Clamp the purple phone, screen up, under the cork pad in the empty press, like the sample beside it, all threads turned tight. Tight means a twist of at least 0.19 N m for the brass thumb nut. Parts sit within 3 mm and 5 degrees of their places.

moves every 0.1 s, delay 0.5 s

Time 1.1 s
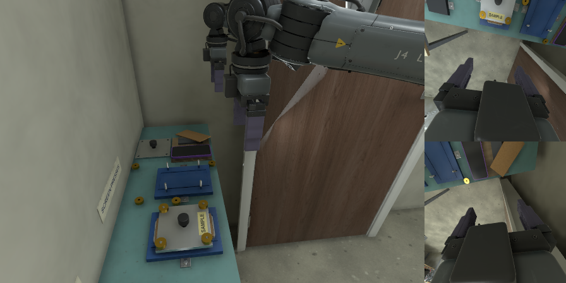C532 R507567451500600500489500599094e591520418 L519560355500600500489500599094e595517306

hold
B501501505
B503504518
B506507534
B509510548
B510513559
B511515565
B511515566
B511513562
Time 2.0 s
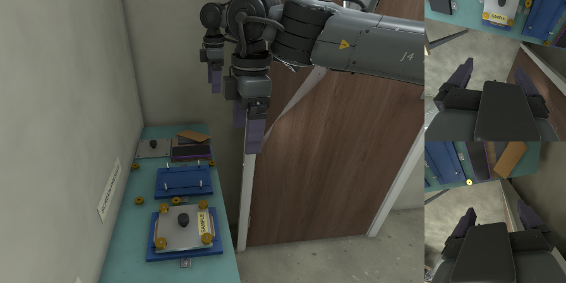C532 R501567443500600500483500599094e586520415 L519560348500600500484500599094e596517303

B509511553
B507508540
B504505524
hold
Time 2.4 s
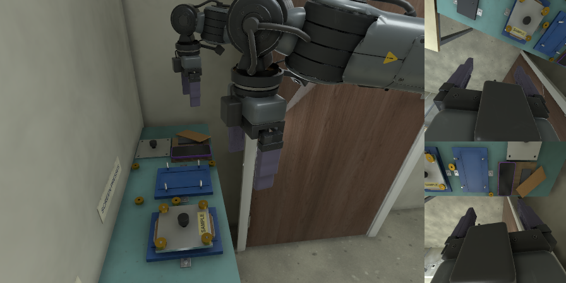C532 R482567412500600500465500594094e572520401 L518560322500600500465500594094e603517294

hold
hold
hold
hold
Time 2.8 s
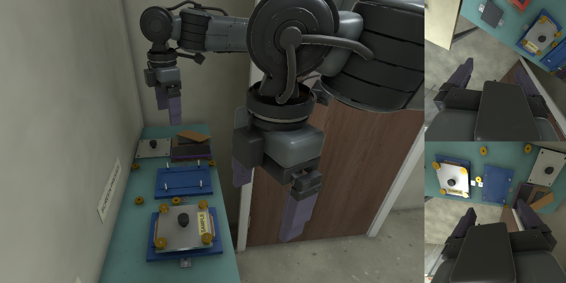C532 R473567389500600500453500588094e563520391 L520560305500600500453500588094e608517288

hold
hold
R500502500 L500502500
R500507500e500507500 L500507500e500507500
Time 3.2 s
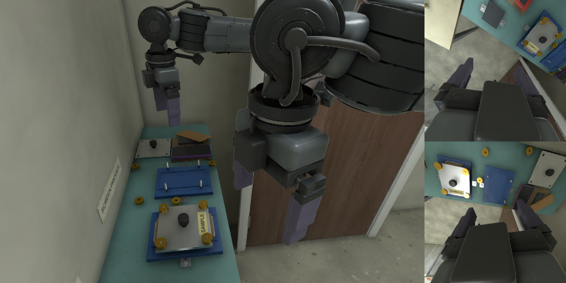C532 R473567390500600500453500588094e564520391 L520560305500600500453500588094e608517288

R500514500e500515500 L500514500e500515500
R501520500e500520500 L501520500e500520500
R500524500e500521500 L500524500e500521500
R500525500e500521500 L500525500e500521500
R500522500e500520500 L500522500e500520500
R500519500e500520500 L500519500e500520500
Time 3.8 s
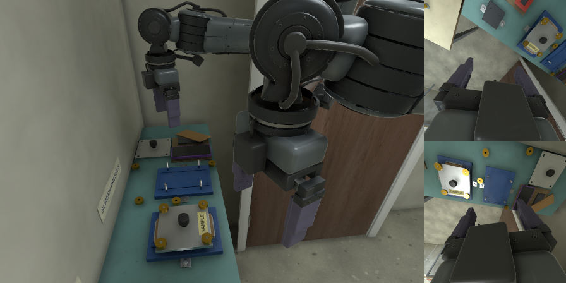C532 R473569390500600500453500588094e563523391 L520563305500600500453500588094e608520288

R500519500e500520500 L500519500e500520500
R500520500e500520500 L500520500e500520500
R500520500e500520500 L500520500e500520500
R500520500e500520500 L500520500e500520500
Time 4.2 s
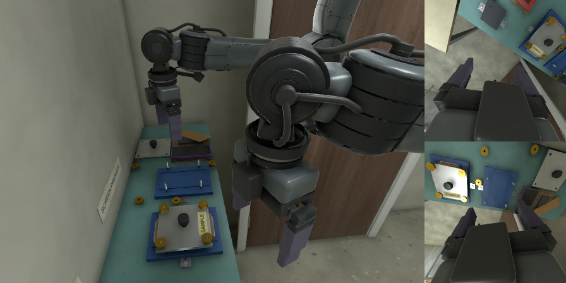C532 R473580390500600500453500588094e564532391 L520573305500600500453500588094e609530288

R500520500e500520500 L500520500e500520500
R500520500e500520500 L500520500e500520500
R500519500e500520500 L500519500e500520500
R500519500e500520500 L500519500e500520500
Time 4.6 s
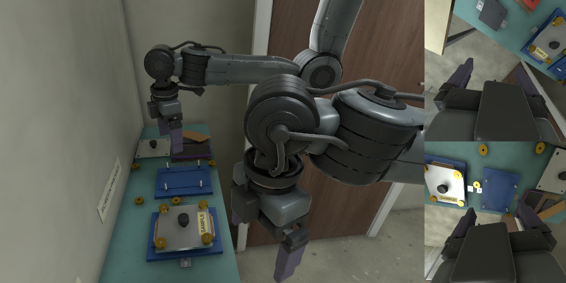C532 R473589390500600500453500588094e564541391 L520582305500600500453500588094e609539288

R500517500e500520500 L500517500e500520500
R500513500e499520500 L500513500e499520500
R499508500e499513500 L500508500e499512500
hold
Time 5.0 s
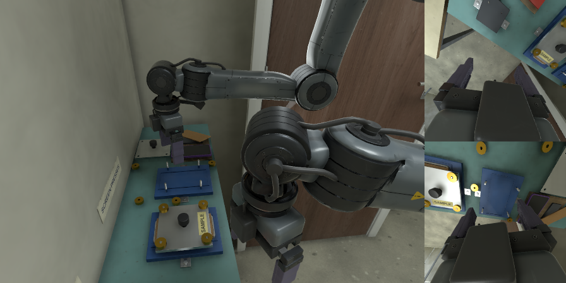C532 R473598390500600500453500588094e564550391 L520591305500600500453500588094e609548288

R500500500
hold
hold
L500500500
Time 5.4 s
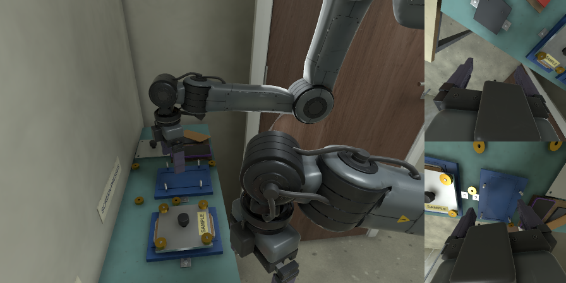C532 R473604390500600500453500588094e563558391 L520598305500600500453500588094e608555288

R500501503500501500500
R501502509500502500500
R503504521500505500500
R506507534500509500500
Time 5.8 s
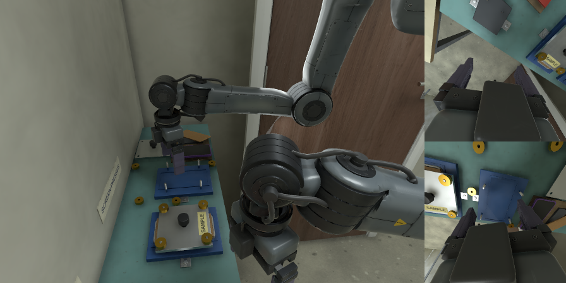C532 R473604390500600500453500588094e564558391 L520598305500600500453500588094e608555288

R507508544500511500500
R508507549500512500500
R508505551500513500500
R508504552501513500500
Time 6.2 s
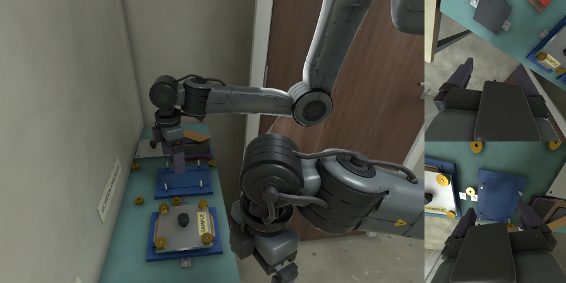C532 R474605393500600500455500589094e564558391 L520598305500600500453500588094e608555288

R507506547501512500500
R506511539500510500500
R504514525500506500500
R502514510501503500500
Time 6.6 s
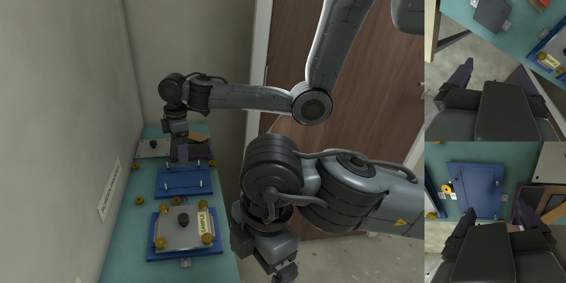C532 R477608413500600499472501596094e565558393 L520598305500600500453500588094e608555288

R501511501
R500506500
R500502500
hold
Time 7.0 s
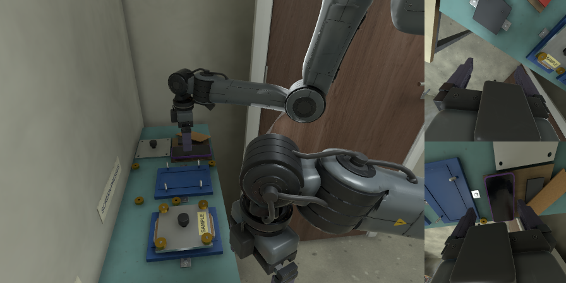C532 R480612432500600499488501599094e563558396 L520598305500600500453500588094e608555288

hold
hold
R501504500500499500492
R503507500
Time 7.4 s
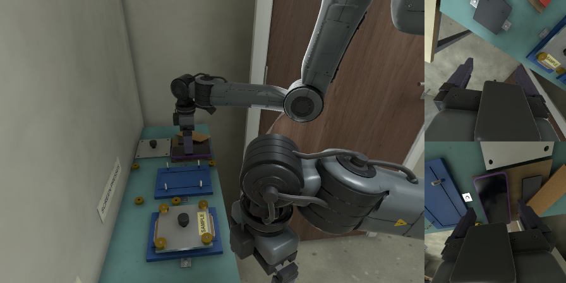C532 R480616433500600500490500599094e563558396 L520598305500600500453500588094e608555288

R505512500
R505515500
R503513500
R500509500
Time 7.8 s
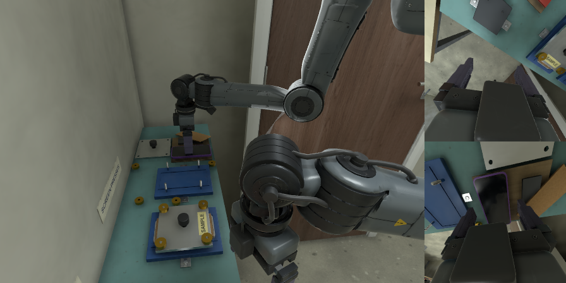C532 R480617433500600500489500599094e563558396 L520598305500600500453500588094e608555288

hold
hold
R500500501500500500480
hold
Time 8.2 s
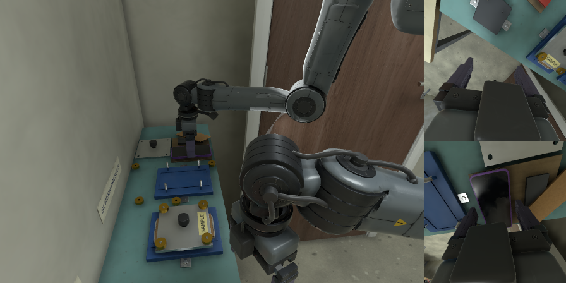C532 R482622433500600500488500599086e564558396 L520598305500600500453500588094e608555288

hold
hold
hold
hold
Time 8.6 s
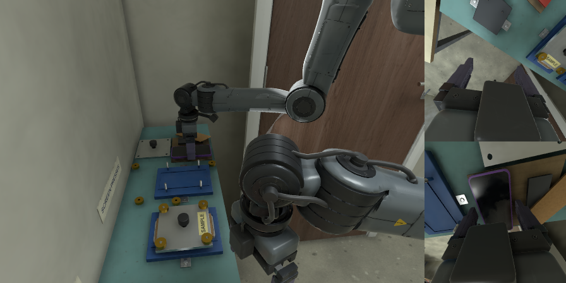C532 R482623433500600500489500599086e564558396 L520598305500600500453500588094e608555288

hold
hold
R500500500500500500492
hold
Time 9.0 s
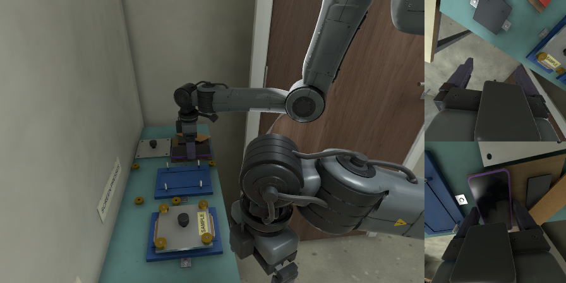C532 R482623433500600500488500599071e564558396 L520598305500600500453500588094e608555288

hold
R500495500
R500488499
R499477497
R499470493
R498476478
R497488462
R497496453
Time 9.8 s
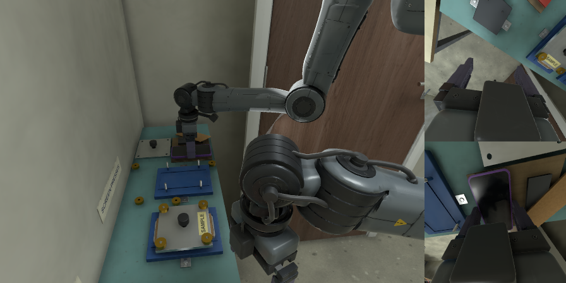C532 R482622433500600500489500599071e564558396 L520598305500600500453500588094e608555288

R496499452
R496499453
R496500455
R497503463
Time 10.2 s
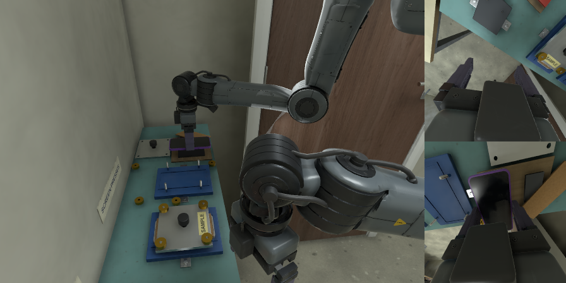C532 R482611426500600500489500599071e567558394 L520598305500600500453500588094e608555288

R498507473
R498513486
R499518496
R500516500
